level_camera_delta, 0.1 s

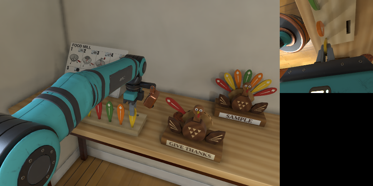R -12 494 728, 0 100 0, 32 0 95, 7. Camera 606, 2 48 88, 100 -4 0

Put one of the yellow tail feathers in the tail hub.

R500487500500500500493
